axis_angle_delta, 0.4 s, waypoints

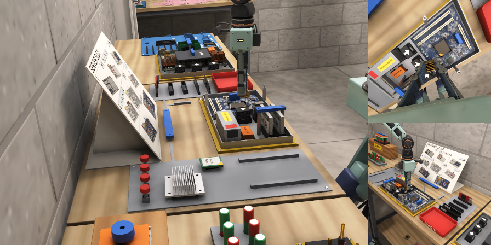R 366 -233 93, 1 0 -100, -36 -93 -1, 25. Base. Camera 643 953 511, -7 -91 -40, -99 10 -6

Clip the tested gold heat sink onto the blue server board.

position: -5.0 -5.5 -3.4; rotation: -0.02 0.02 1.00 19.3; gripper: 1.5
